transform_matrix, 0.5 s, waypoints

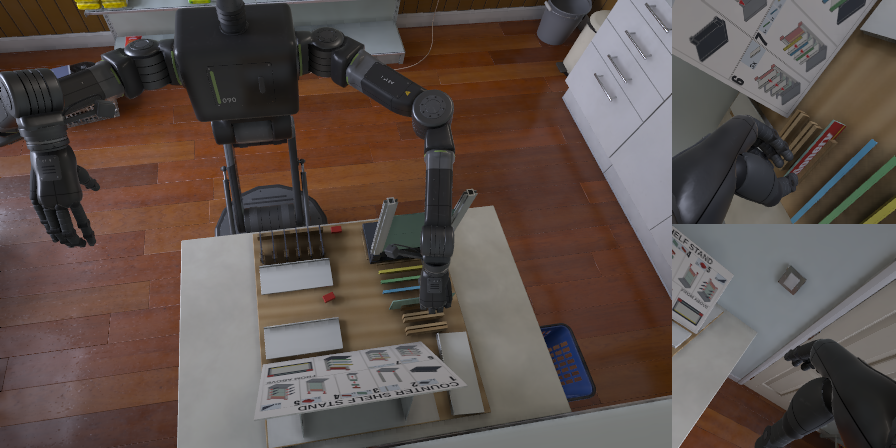R 472 -281 1278, 0 0 -100, 100 0 0, 96, tips 15 -12 123, 21 106 124, 4 106 125, -13 107 122, -28 104 102. L 599 411 919, -23 22 -95, -95 16 27, 15, tips 15 -32 124, 21 -62 125, 3 -62 125, -12 -62 122, -28 -64 109. Base. Camera 930 76 1981, -47 11 -88, 15 99 4
right matrix: 0.000 1.000 0.003 0.472 1.000 0.000 0.000 -0.281 0.000 0.003 -1.000 1.278; gripper: 0.096; thumb: 0.015 -0.012 0.123; index: 0.021 0.106 0.124; middle: 0.004 0.106 0.125; ring: -0.013 0.107 0.122; little: -0.028 0.104 0.102
left matrix: -0.209 -0.951 -0.228 0.599 -0.962 0.158 0.221 0.411 -0.174 0.265 -0.948 0.919; gripper: 0.015; thumb: 0.015 -0.032 0.124; index: 0.021 -0.062 0.125; middle: 0.003 -0.062 0.125; ring: -0.012 -0.062 0.122; little: -0.028 -0.064 0.109
base: 0.000 0.000 0.000

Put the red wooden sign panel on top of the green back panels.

right matrix: 0.000 1.000 -0.003 0.472 1.000 0.000 -0.002 -0.281 -0.002 -0.003 -1.000 1.278
left matrix: -0.210 -0.950 -0.230 0.599 -0.963 0.160 0.216 0.411 -0.169 0.266 -0.949 0.890; thumb: 0.014 -0.033 0.124
